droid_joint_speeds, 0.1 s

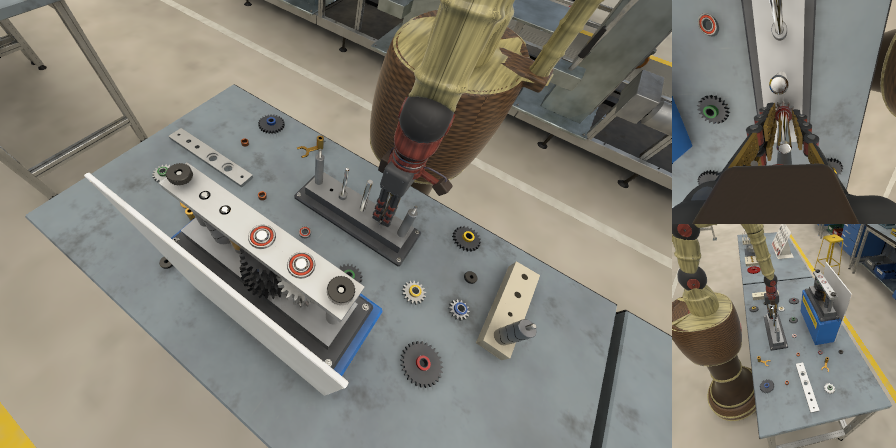R joints -11 12 48 107 0 13 100, 426 74 90, 0 0 -100, -100 0 0, 25. Torso joints 416. Base. Camera 839 164 675, -46 -24 -86, -58 81 8

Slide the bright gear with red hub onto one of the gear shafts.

[0.02, 0.05, 0.03, -0.03, 0.01, -0.06, -0.02, 1.00, 0.000, 0.000, 0.000, 0.00]
